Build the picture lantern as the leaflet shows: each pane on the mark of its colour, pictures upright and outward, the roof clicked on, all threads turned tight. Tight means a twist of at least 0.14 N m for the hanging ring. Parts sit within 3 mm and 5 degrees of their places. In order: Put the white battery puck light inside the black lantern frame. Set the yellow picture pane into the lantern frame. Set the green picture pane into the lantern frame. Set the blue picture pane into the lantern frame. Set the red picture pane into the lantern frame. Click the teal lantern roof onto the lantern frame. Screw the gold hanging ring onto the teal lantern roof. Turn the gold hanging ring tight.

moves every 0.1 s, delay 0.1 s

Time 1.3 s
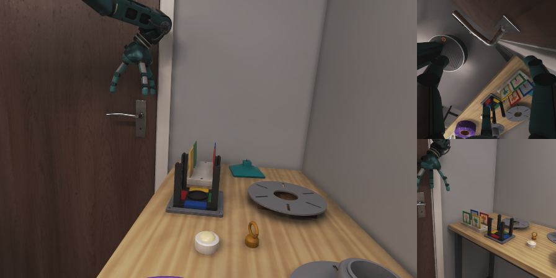C511 R437503462500600500600500504148t500416653i573542653m427542653e412435414

hold
R504499500501501499500t500506500i495497500m505497500
R511497499502502498500t500512500i490494500m510494500
R524493497504504496500t500511500i490494500m510494500
R539489495507507494500t500509500i491495500m509495500
R549489488509511492500t500506500i491495500m509495500
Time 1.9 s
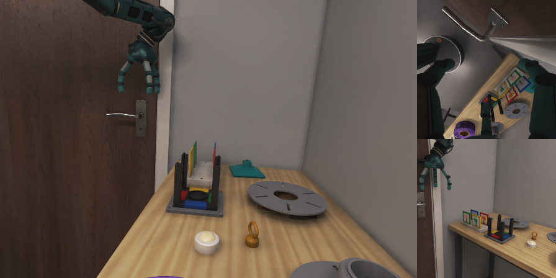C511 R447501461506600505600494498125t500429653i561535653m439535653e415436411

R555492479509514491500t500505500i491495500m509495500
R553499469507517492500t500505500i491495500m509495500
R548505461506520493500t500507500i491495500m509495500
R537513453504523494500t500508500i490494500m510494500
R527519448503524496500t500508500i490494500m510494500
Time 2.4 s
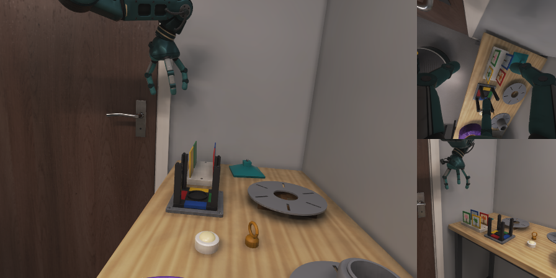C511 R470500446521597513594483469100t500438653i549528653m451528653e420447398

R514524445502525499500t500508500i490494500m510494500
R503527444501525501500t500508500i490494500m510494500
R492529445500525503500t500508500i495497500m505497500
R484528446500525504500t500509500i495497500m505497500
R476526447501524505500t500512500
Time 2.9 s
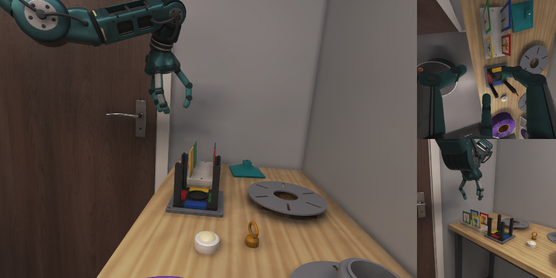C511 R471515414524597503568486428071t500452653i536521653m464521653e411476375

R470523449502524505500t500505499i491495498m509495498
R465519452502524505500t500519495i474485490m526485490
R461515454502524506500t500502499i499499499m501499499
R456512457502523506500t500499501i508505502m492505502
R452508461502523506500
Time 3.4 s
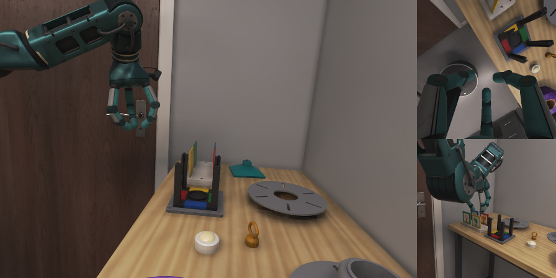C511 R453524392515599500536494407041t500465651i523513649m477513649e394490362

R450504466503522506500t500498501
R452501472503520506500
R461499480502515505500
R474498488501510504500
R487499495501505503500
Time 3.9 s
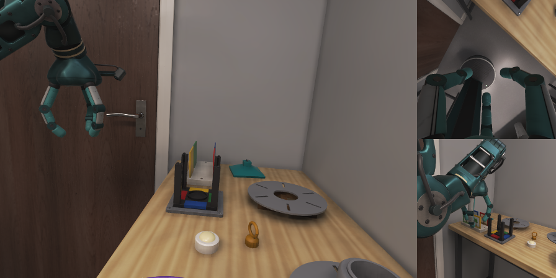C511 R429525378506600502503501400060t500461652i533519652m467519652e369499353

R496500498
R500500500
hold
hold
B501500503
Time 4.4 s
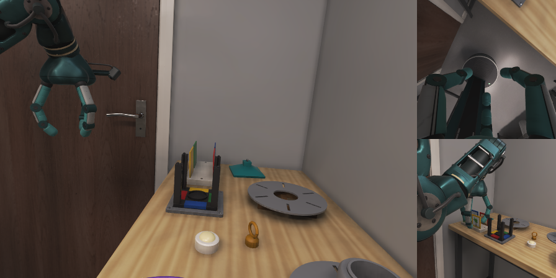C511 R427525377504600502500502400060t500461652i533519652m467519652e366499353

B503500512
B507500525
B510500538
B514501548
R501501501 B516501558
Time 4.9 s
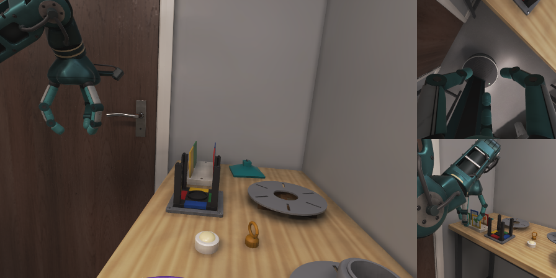C511 R428525384504600503508502400060t500461652i533519652m467519652e369499355

B518501566
R500500501 B520501572
B522502577
R500500501 B522502580
B522502580
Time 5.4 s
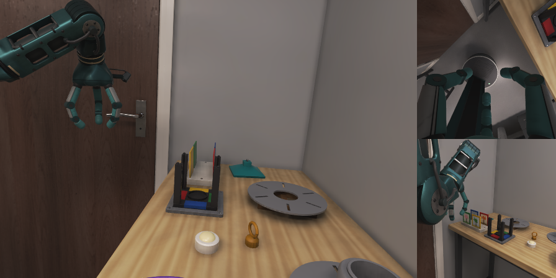C511 R426525408504600503533502406060t500461652i533519652m467519652e377499364

B522502578
B521502574
B519501569
B517501561
B515501553
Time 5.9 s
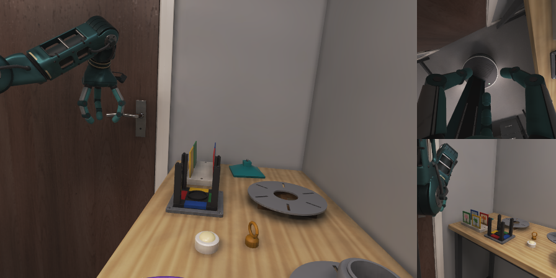C511 R417525434502600504559502419060t500461652i533519652m467519652e383499379

B512501544
B509501532
R500500499 B505500520
B503500506
R500499498 B503500492
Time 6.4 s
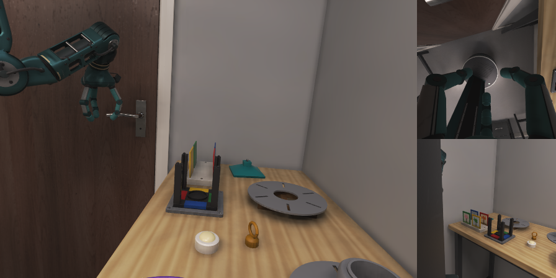C511 R412525443502600504567502426060t500461652i533519652m467519652e384499384

B508500477
R502500500 B513500461
B518500447
R503501502500501500500 B522499436
B525499428
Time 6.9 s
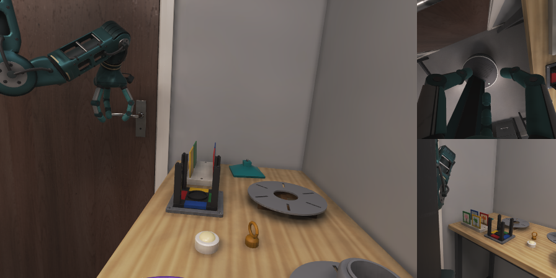C511 R429525439503600504555502417060t500461652i533519652m467519652e392499385

R501500499 B526498423
B526498421
B525498425
B523499432
B520499441
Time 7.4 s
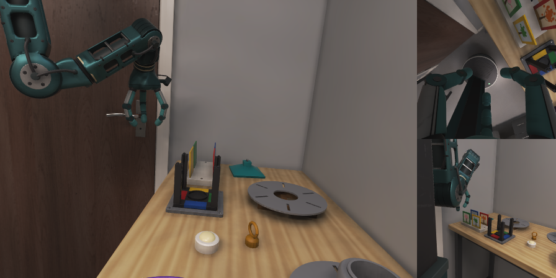C511 R458525427504600503531502405060t500461652i533519652m467519652e408499384

B516499453
B511500468
R498499500 B506500485
R497499501
hold
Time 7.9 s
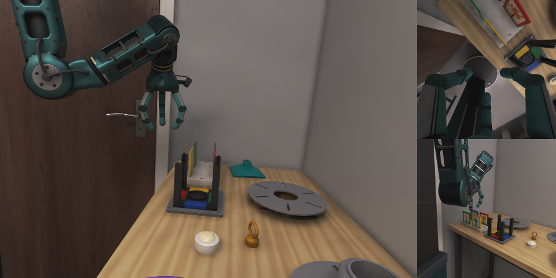C511 R468525420504600503521502402060t500461652i533519652m467519652e413499383

hold
hold
R501501500500499500500
hold
hold
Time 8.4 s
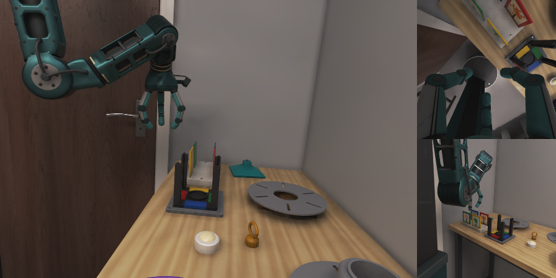C511 R467525421504600503522502402060t500461652i533519652m467519652e413499383

hold
R503500494500502499500
R507500486501504499500
R514500472501509499500
R521500460500515499500
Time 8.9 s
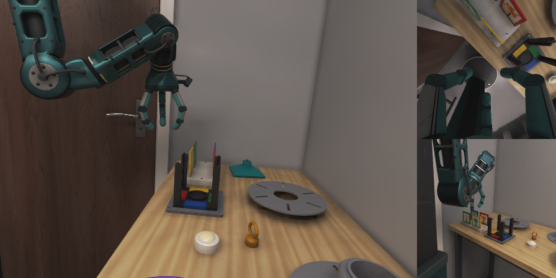C511 R470525415506600504516503401060t500461652i533519652m467519652e413499382

R526500451499523500500
R529500447499529501500
R530500445499534501500
R530500445499538501500
R530502445498540500500
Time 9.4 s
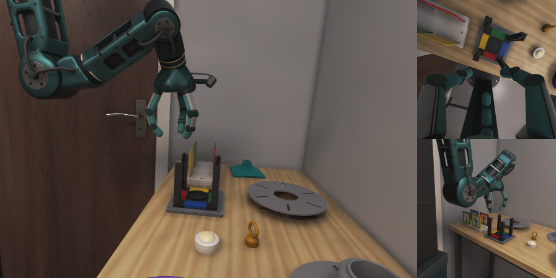C511 R482525390505600501470502405060t500461652i533519652m467519652e415499379

R530504445498541499500
R530509445498541498500
R529515446499541498500
R527525450499539498500
R525534456498536497500
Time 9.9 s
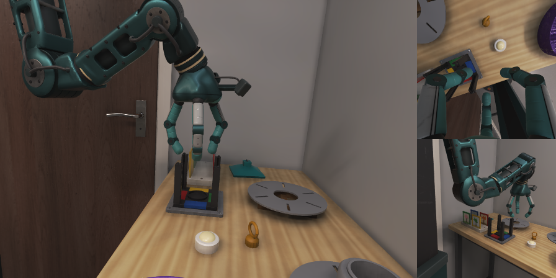C511 R496530361504600496414502449060t500461652i533519652m467519652e420498375

R520544466498531497500
R514550476498526497500
R507547487499518498500
R503537495499511498500
R501525499499506498500
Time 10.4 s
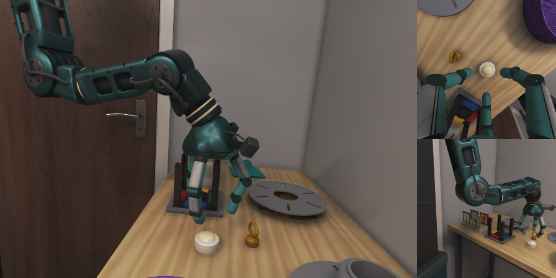C511 R503554346504600493400504494060t500461652i533519652m467519652e421498373

R500515501
R500507501
hold
hold
hold
R500503499
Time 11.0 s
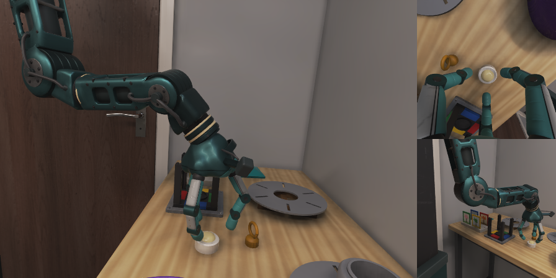C511 R503558346505600492400505496060t500461652i533519652m467519652e421498374

R500506497
R500511497
R501515499t500503500i498499500m502499500
R500514500500499501500t500505500i496498500m504498500
R500509500t500505500
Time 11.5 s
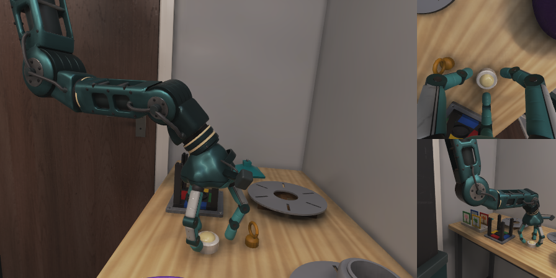C511 R503564346505600492400504495056t500464652i532518652m468518652e422498373

R500505500500500500500t500505500i496498500m504498500
Rt500505500i496498500m504498500
Rt500505500i496498500m504498500
Rt500505500i496498500m504498500
Rt500505500i496498500m504498500
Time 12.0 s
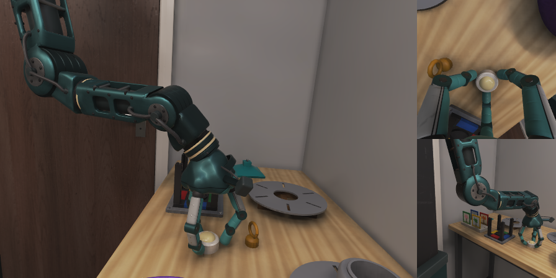C511 R503565346505600492400505495044t500471652i527515652m473515652e422497373

Rt500505500i496498500m504498500
Rt500503498i495497498m505497498
Rt500507497i490494496m510494496
Rt500511495i486492493m514492493
Ri487492494m513492494
R500499500t500510496
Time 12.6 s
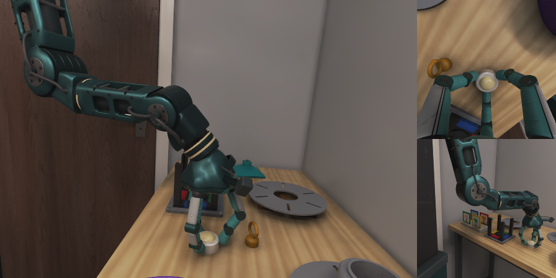C511 R503565346505600492400504495039t500473652i525514652m476514652e422498373

R500493500
R500485500500499500500
R500471501500495500500
R499459503500490500500
R498448508500483500500
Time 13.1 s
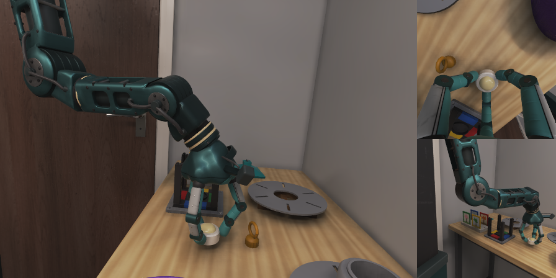C511 R503559346505600492400504493038t500474652i524514652m476514652e421498373

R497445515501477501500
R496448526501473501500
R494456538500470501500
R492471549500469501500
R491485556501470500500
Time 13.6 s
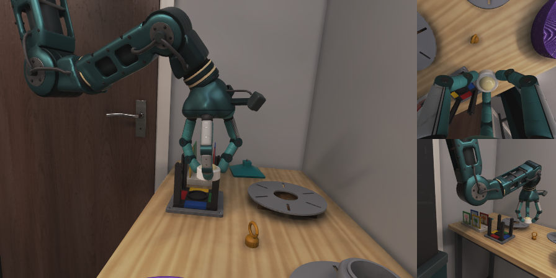C511 R501531359508600495414504448038t500474652i524514652m476514652e423497374

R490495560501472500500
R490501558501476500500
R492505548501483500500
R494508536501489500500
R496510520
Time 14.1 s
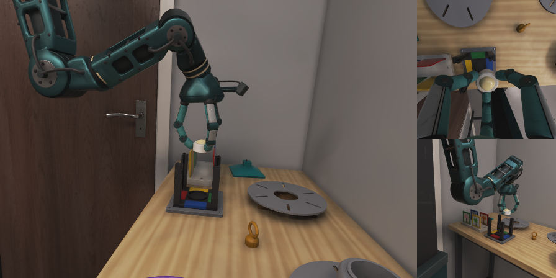C511 R498530385510600498441504419038t500474652i524514652m476514652e421498378

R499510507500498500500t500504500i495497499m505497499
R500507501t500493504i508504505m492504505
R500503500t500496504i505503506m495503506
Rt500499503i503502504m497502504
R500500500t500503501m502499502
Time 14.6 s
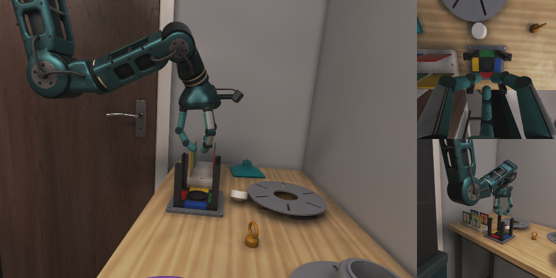C511 R497534390510600499445504416024t500479652i517510651m483510651e419498379

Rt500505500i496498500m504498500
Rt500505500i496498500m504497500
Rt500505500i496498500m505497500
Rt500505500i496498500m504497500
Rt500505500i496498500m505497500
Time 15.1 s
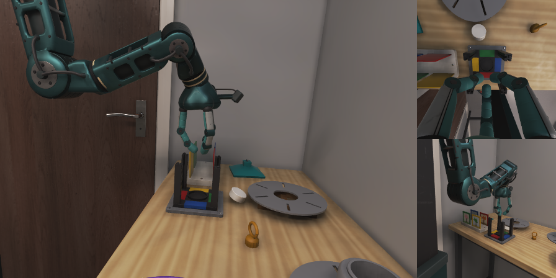C511 R497534390510600499445504416012t500486653i513508652m488507653e419498379

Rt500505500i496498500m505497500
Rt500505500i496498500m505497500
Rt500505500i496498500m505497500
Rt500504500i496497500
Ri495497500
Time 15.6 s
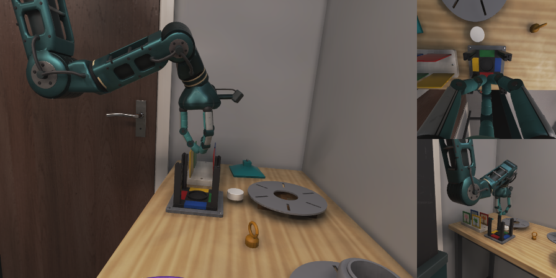C511 R497534390510600499445504416001t500492653i508505653m493504654e419498379

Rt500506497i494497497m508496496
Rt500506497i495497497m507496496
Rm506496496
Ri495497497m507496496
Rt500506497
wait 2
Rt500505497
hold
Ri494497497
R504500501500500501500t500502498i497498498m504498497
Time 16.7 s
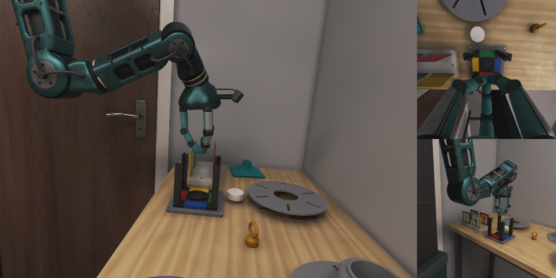C511 R497534390510600499445504416000t500493653i507504653m493504654e419498379

R511500502501500502500t500490500i507504500m492504499
R524500503505499504500t500477500i519511500m480511500
R538500504509499508500t500474500i522512500m477513500
R547502504511499511500
R547506504512499511500t500493499m491505499
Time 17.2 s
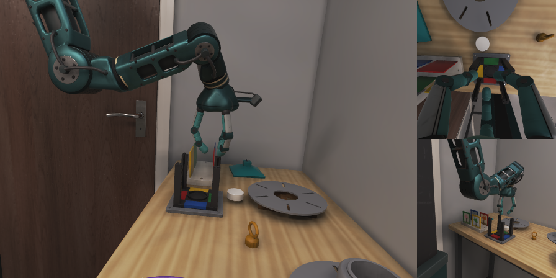C511 R511534392499600510446508416047t500467653i526515653m473516653e438493377

R539514504511499510500
R524529503508500507500
R510540503505500504500m500500499
R501540503m501500500
R498533502
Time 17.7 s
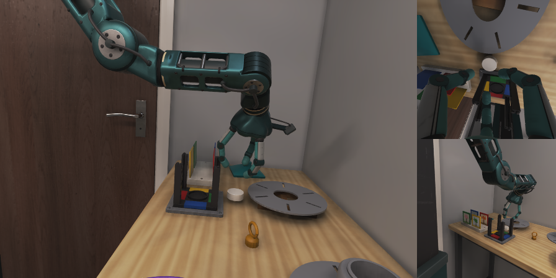C511 R523548393487597523445513417052t500466652i530517653m470517652e456482374

R498525502
R498516501
R499508501
hold
hold
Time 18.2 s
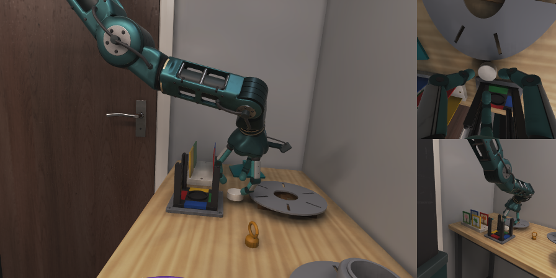C511 R522556394488597523445513417052t500466652i530517653m471517652e457481374

hold
R500504501
R501508502500501500500
R501513502
R501516502501501500500
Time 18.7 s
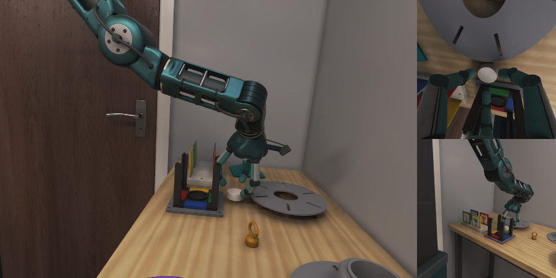C511 R522559395488597523444513418052t500466652i530517653m471517652e459480374

R500515501
R501511500t500502500i497498500m502499500
R500506500t500504500i495497500m504498500
Rt500504500m504498500
Rt500504500i495497499m504498500
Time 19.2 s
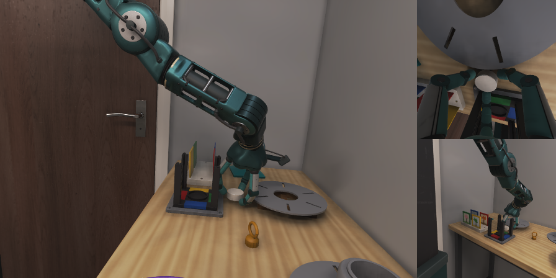C511 R522564395488596524444513418046t500468652i526515653m473516652e464475373

R500500500t500504500i495497499m504497500
Rt500499500i499499500m501500500
Rt500503499i495497498m505497498
Rt500507498i491495496m509495496
Rt500509497i488493495m512493495
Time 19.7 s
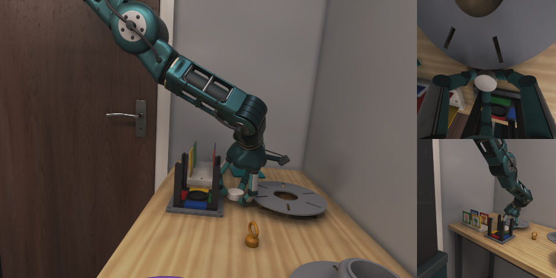C511 R522564395488596524444513418041t500471652i524514652m475514652e464475373

hold
hold
hold
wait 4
R500491500
R500480500
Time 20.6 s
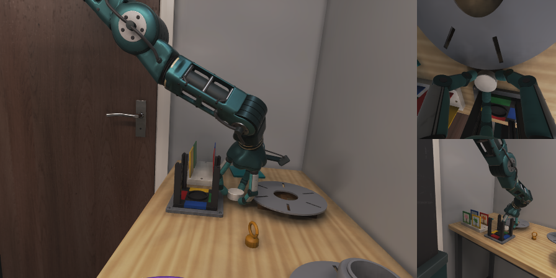C511 R522564395488596524444513418040t500471652i524514652m475514652e464475373

R499465500
R499454499
R498446495499500499500
R496442491499498497500
R492453482498495490500
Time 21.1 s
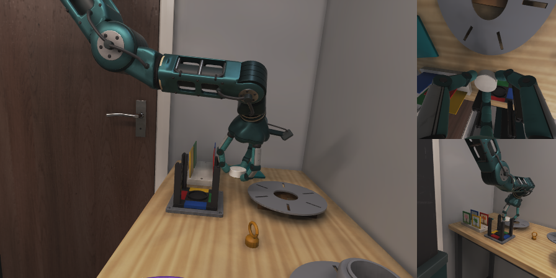C511 R522542394490597523444514418040t500471652i524514652m475514652e452485374

R488472473497491482500
R484488466494486475500
R482496462490483470500
R482500462487482467500
R484501465485482467500
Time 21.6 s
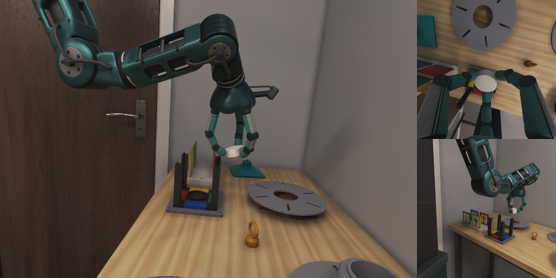C511 R516532380520597514467520408040t500471652i523514652m475514652e436493372

R485501468483483469500
R486502469482485471500
R487502470481487472500
R488502471481488473500
R487501471480490475500
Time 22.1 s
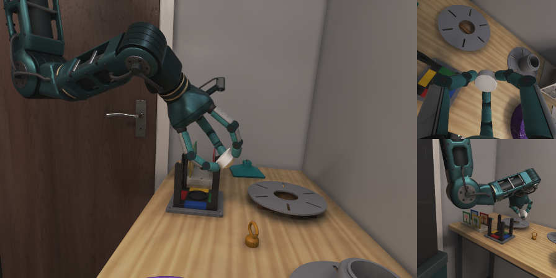C511 R508532361570571497502493400040t500471652i523514652m475514652e409500377

R487502470480492477500
R488506469481494478500
R488511469482495480500
R490526475485497485500
R493544482491498491500
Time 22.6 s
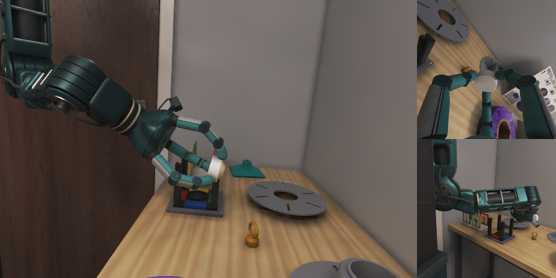C511 R501534345592536488505458409040t500471652i523514652m475514652e402500382

R496554489495499496500
R498553495
R500541499t500508497i490494496m510493496
R500526500
R500515500
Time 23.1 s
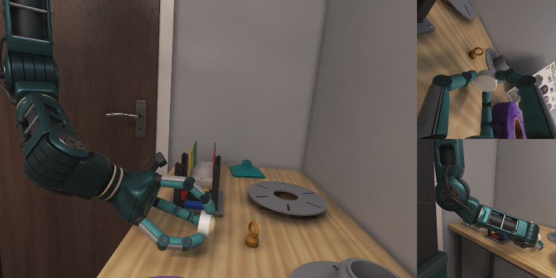C511 R499557341595530487503452412040t500471652i523514652m475514652e407500377

R499509500
R499505501
R500502500
hold
Rm510493496
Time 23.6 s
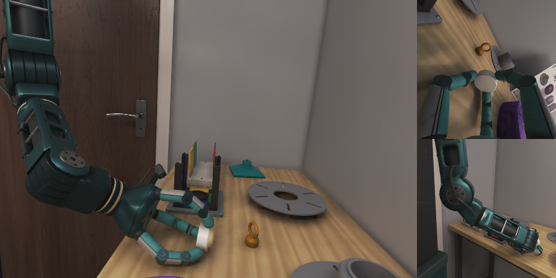C511 R499562341594531487504452412040t500471652i523514652m475514652e409499375

Rm510493496
R500502500m510493496
R500504500501500500500m510493496
R500505500m510493496
R500504500m510493496
R500503500m510493496
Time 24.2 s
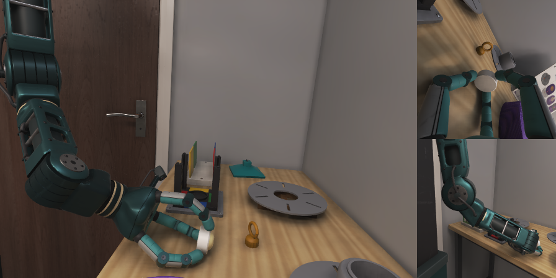C511 R499563341594531487504453412040t500471652i523514652m475514652e410499373

R500503501m510493496
R500504501m509493496
R500500500i490493496m509493496
Ri490493496m509493496
Ri490493496m509493496
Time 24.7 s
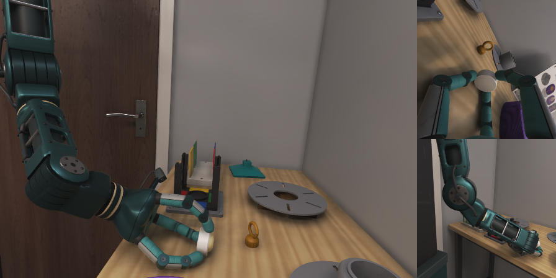C511 R499563341594531487504452412039t500471652i524514652m476514652e410499373

Ri490493496m509493496
Ri490493496m509493496
Ri490493496m509493496
Ri490493496m509493496
R499501501i490493496m509493496
